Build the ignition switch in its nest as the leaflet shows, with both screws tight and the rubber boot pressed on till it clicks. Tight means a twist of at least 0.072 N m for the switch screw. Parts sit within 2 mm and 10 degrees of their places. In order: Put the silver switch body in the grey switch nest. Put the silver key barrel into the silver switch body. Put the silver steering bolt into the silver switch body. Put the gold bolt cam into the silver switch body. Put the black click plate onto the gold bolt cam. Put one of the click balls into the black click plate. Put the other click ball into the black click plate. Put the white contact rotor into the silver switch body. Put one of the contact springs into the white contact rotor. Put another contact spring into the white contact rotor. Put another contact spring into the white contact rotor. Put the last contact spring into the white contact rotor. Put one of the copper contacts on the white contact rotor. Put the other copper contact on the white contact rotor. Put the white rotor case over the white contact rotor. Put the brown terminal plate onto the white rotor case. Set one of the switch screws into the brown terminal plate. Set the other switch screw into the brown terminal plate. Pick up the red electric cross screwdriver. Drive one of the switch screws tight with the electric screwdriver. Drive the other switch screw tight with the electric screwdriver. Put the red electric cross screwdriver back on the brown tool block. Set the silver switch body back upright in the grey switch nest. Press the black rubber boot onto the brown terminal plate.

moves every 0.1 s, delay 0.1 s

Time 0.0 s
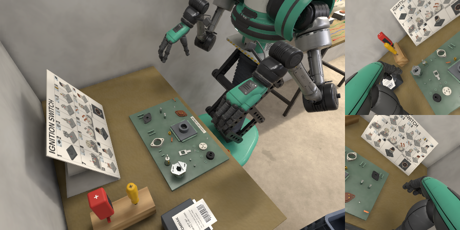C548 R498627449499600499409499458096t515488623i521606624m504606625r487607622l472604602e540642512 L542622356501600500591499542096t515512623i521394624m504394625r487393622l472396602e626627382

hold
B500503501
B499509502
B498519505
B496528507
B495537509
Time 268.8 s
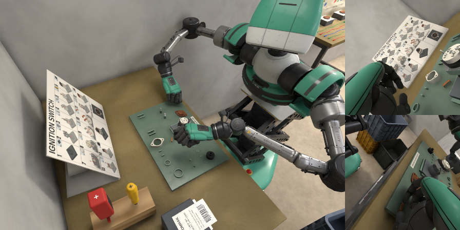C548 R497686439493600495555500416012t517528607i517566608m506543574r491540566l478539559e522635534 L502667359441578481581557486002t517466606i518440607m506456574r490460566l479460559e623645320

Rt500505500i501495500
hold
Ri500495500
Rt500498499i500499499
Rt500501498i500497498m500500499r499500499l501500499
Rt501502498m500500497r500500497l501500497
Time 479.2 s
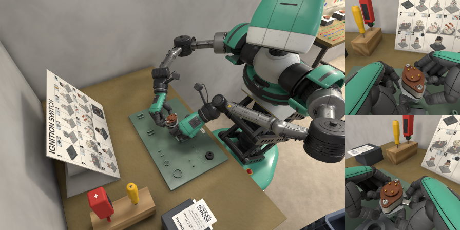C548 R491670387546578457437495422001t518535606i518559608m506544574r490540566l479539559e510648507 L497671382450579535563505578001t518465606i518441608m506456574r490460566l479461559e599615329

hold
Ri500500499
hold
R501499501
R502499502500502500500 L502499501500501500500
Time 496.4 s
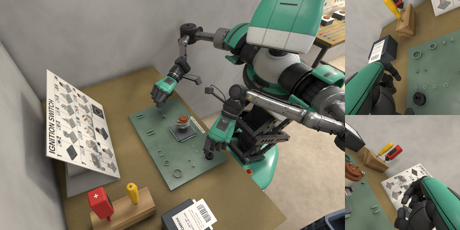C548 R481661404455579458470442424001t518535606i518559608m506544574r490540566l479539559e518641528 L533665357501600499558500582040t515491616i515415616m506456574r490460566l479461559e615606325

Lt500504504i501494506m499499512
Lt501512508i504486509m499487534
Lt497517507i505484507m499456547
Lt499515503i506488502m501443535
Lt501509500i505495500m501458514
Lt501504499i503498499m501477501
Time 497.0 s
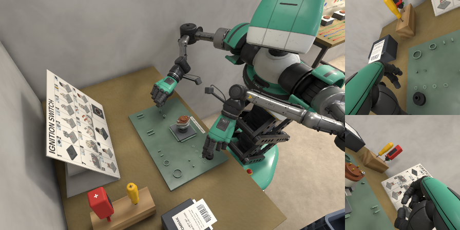C548 R481661404455579458470442424001t518535606i518559608m506544574r490540566l479539559e518641528 L533665357501600499558500582087t514509624i521396625m505417624r490460566l479461559e615606325

Li501499500
hold
Lt500493501i500509501m500508500
L500499500500501500500t500488501i500515501m500512500
L500498500t500488501i500513500m500512500
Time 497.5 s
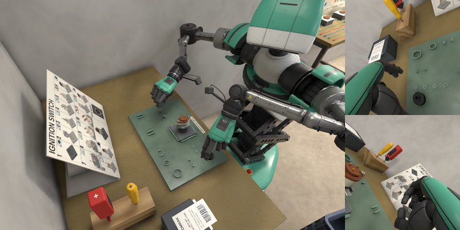C548 R481661404455579458470442424001t518535606i518559608m506544574r490540566l479539559e518641528 L533665357501600499558500582092t515508624i523401625m506400625r490460566l479461559e615606325

L500498500500501500500t500488500i500511500m500512500
L501498500500501500500t500487500i500513500m500512500
Lt500487500i500513500m500512500
L500501500500502500500t500488500i500512500m500512500
L500503500500503500500t500489500i500512500m500512500
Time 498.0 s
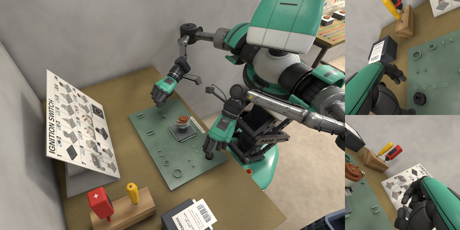C548 R481661404455579458470442424001t518535606i518559608m506544574r490540566l479539559e518641528 L533664357501600499559500581052t515488624i523422625m506419625r490460566l479461559e615606325

L500505500500504500500t500491500i500505500m500511500
L500505500500504500500t500491500i500505500m500505500
L500505500500504500500t500497500m500504500
L501505500500504500500t500497500
L501505500500503500500t500497499i500502499m500503499
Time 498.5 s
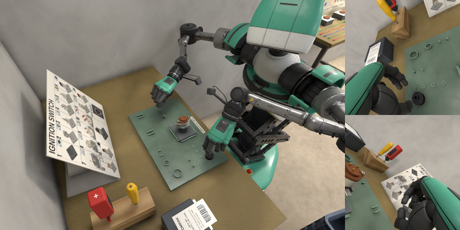C548 R481661404455579458470442424001t518535606i518559608m506544574r490540566l479539559e518641528 L533667357501600499565500576028t515476624i524432625m506432626r490460566l479461559e617608324

L500505500500504500500t500498500i500501500m501500500
L500506500500504500500i500499500m500499500
L500506500500504500500i500499500m500499500
L500506501500503500500
L500504500e501499500
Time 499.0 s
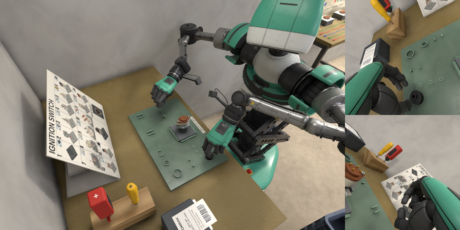C548 R481661404455579458470442424001t518535606i518559608m506544574r490540566l479539559e518641528 L533670357501600499570500572026t515473624i523433625m506433625r490460566l479461559e618609323

L500504500500501500500e501498500
L500503500
L501504500
L501504500500501500500
hold
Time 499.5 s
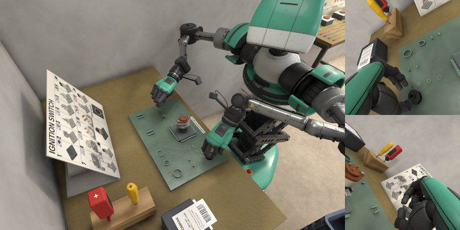C548 R481661404455579458470442424001t518535606i518559608m506544574r490540566l479539559e518641528 L533672357501600499571500571026t515474624i523433625m506433625r490460566l479461559e618610323

L500501500
hold
hold
hold
L500503500
L500506500
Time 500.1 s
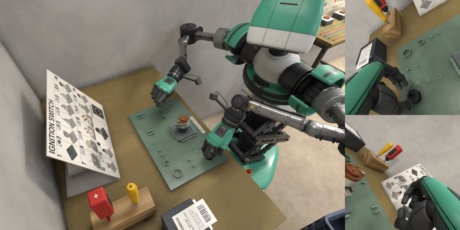C548 R481661404455579458470442424001t518535606i518559608m506544574r490540566l479539559e518641528 L533673357501600499571500570026t515473624i523433625m506433625r490460566l479461559e618610323

L501508501
L501508501
L501507500
L500506500
L500506500
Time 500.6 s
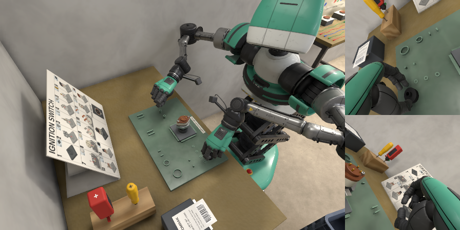C548 R481661404455579458470442424001t518535606i518559608m506544574r490540566l479539559e518641528 L533677357501600499571500570026t515473624i523433625m506433625r490460566l479461559e617611323

L500506501
hold
L500501500
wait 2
Lt500495500i500503500m500504500
hold
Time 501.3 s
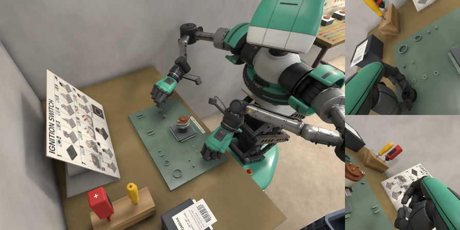C548 R481661404455579458470442424001t518535606i518559608m506544574r490540566l479539559e518641528 L533679357501600499571500570026t515473624i523433625m506433625r490460566l479461559e616612323

Lt500495500i500503500m500505500
Lt500495500i500504500m500505500
Lt500496500m500505500
Lt500496500i500504500m500505500
Lt500495500i500504500m500505500
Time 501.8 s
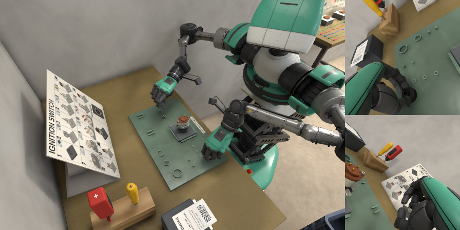C548 R481661404455579458470442424001t518535606i518559608m506544574r490540566l479539559e518641528 L533679357501600499571500570012t515466625i524438625m506440625r490460566l479461559e616612323

Lt500495500i500504500m500505500
Lt500500499i500502500m500501500
Lt500494497m500502498
Lt501488496i499504498m500504497r500500498l500500498
Lt501485495i499506498m500506497r500500497
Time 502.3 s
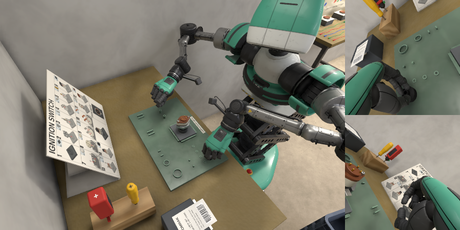C548 R481661404455579458470442424001t518535606i518559608m506544574r490540566l479539559e518641528 L533679357501600499571500570006t515463624i524441625m506444625r490460566l479461559e616612323

Ll501500497
Li499507498r500500497
Lr500500497l501499497
hold
Lr499500497l500500498
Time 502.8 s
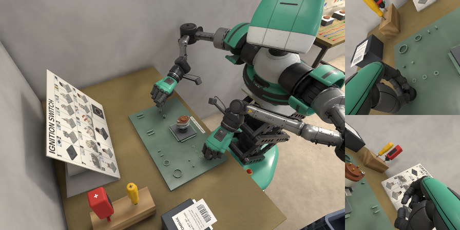C548 R481661404455579458470442424001t518535606i518559608m506544574r490540566l479539559e518641528 L533679357501600499571500570003t515461624i524441625m507445625r491460561l480461555e616612323

Ll500500498
L500499500r500499497l500500498
L500496500
L500494500i498507497l500499499
L500492500
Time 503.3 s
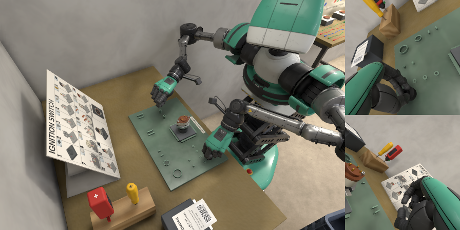C548 R481661404455579458470442424001t518535606i518559608m506544574r490540566l479539559e518641528 L533678357501600499571500570002t515461623i524441625m507445624r491459557l479460552e617612323

L501493500r499499499l500499499
hold
hold
Lt502489496r500498499l500499499
hold
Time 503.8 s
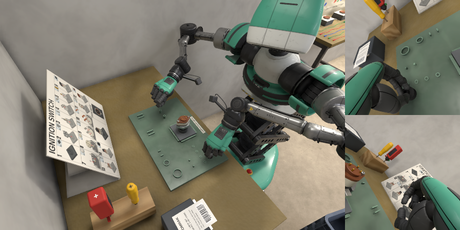C548 R481661404455579458470442424001t518535606i518559608m506544574r490540566l479539559e518641528 L533676357501600499571500570002t515461623i524442625m507446624r490458556l478459551e617611323

L499499501
L496495506500502501500
L492490511500506501500e494493504
L486484518500510501500e490490506
L480479525501514501500e486489508
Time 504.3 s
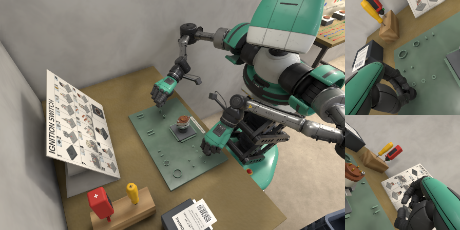C548 R481661404455579458470442424001t518535606i518559608m506544574r490540566l479539559e518641528 L530672361500600499576501565002t516461623i524441625m507446624r490457556l478458550e615609324

L475475531501517501500e483489509
R500499500 L473471534501519501500e480488512
L472470536501520501500e478490513
L472470536501520501500e478492513
L472471535501519502500e479493513
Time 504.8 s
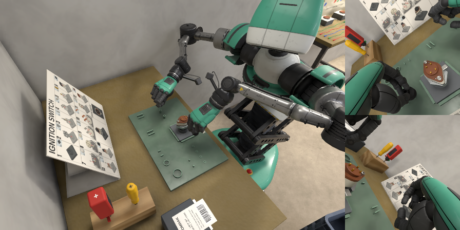C548 R481661404455579458470442424001t518535606i518559608m506544574r490540566l479539559e518641528 L517658378499600501593500537002t516461623i524441625m507446624r490457556l478458550e604604330

L474473532501518502500e480493514
L480484525501514501500e484496511
L487495516501509501500
L495505507501504501500
L499509502
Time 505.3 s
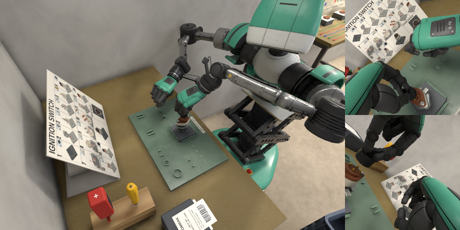C548 R481661404455579458470442424001t518535606i518559608m506544574r490540566l479539559e518641528 L508652390498600502599501517002t516461624i524441625m507446624r490457556l478458550e597602335

L501508500
Lt500489496i498509497m499503499
hold
hold
L501500499501500499500
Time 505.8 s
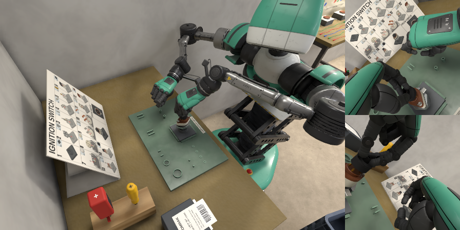C548 R481661404455579458470442424001t518535606i518559608m506544574r490540566l479539559e518641528 L508654390498600502599502517003t515461623i523440625m506446625r490457556l478458550e597603334

L501501499502500499500
L501502499502500499500
L501503500
L501503500
L500503500
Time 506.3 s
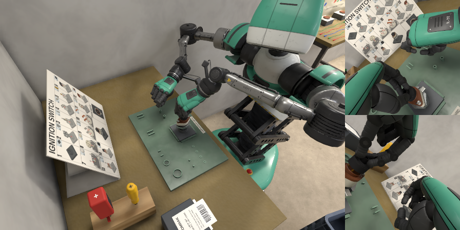C548 R481661404455579458470442424001t518535606i518559608m506544574r490540566l479539559e518641528 L508655390499600505599500517003t515461623i523440625m506446625r490457556l478458550e597604334

hold
hold
hold
L501503500
L501505500
L501505500
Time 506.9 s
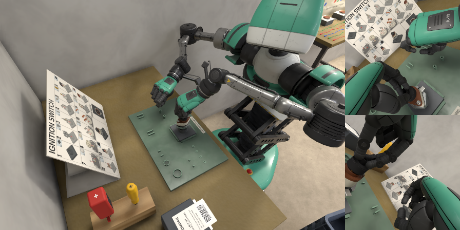C548 R481661404455579458470442424001t518535606i518559608m506544574r490540566l479539559e518641528 L508656389499600505599500517003t515461623i523440625m506446625r490457556l478458550e597605334

L500503500
L500502500
hold
Lt502492498m500502499
Lt502490497m500503499
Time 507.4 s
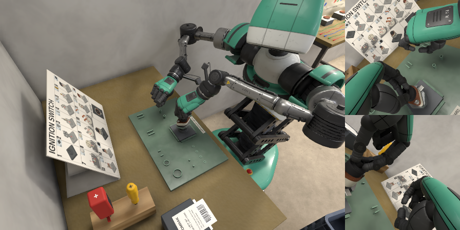C548 R481661404455579458470442424001t518535606i518559608m506544574r490540566l479539559e518641528 L508658390499600505599500517003t515461623i523440625m506446625r490457556l478458550e597605334

Lt502489497i499510497
hold
L500502500
L500503500
L501505500
L501507500
L500509500
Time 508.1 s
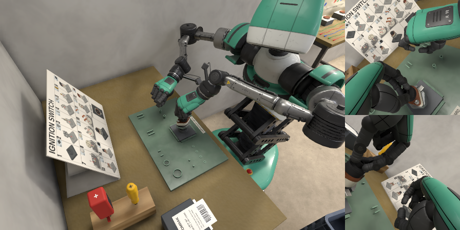C548 R481661404455579458470442424001t518535606i518559608m506544574r490540566l479539559e518641528 L508658390498600505599501517002t515461624i525441625m506446625r490457556l478458550e597605333

L500510499
L501510499
L500511499
L500510499t501487495i498506498m500504498
L500508499
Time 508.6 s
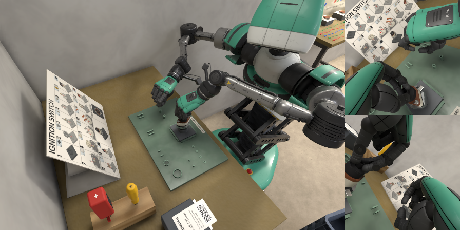C548 R481661404455579458470442424001t518535606i518559608m506544574r490540566l479539559e518641528 L508658390498600505599501517002t515461624i525441625m506446624r490457556l478458550e597606333

L500506499
L500504499
L500502499
L500499499
L500498499
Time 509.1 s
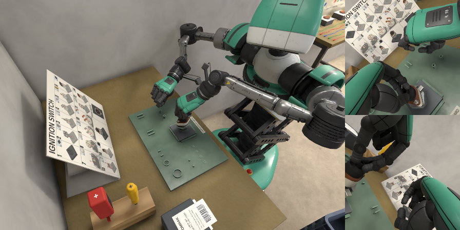C548 R481661404455579458470442424001t518535606i518559608m506544574r490540566l479539559e518641528 L508658390499600505599500517002t515460624i524440625m506446624r490457556l478458550e597606333

hold
Lt501492497i499505498m500502499
hold
hold
L500500500t500496499i499503500m500501500
L500501500t500499500i500500501m500501500e500498501
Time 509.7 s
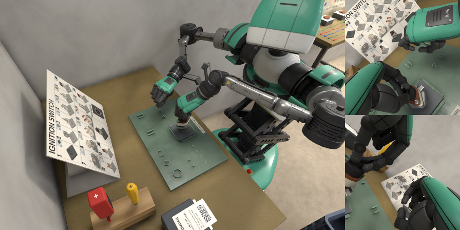C548 R481661404455579458470442424001t518535606i518559608m506544574r490540566l479539559e518641528 L508658389499600505599500517003t515461624i525439626m506446624r490457556l478458550e597606333

Lt500501500i500499500m500499500e500498501
L501501500t500501500i500498500m500498500
Lt500502500i500497500m500497500
Lt500502500i500497500m500497500
Lt500508500i500492499m500490500r500502504l500501503
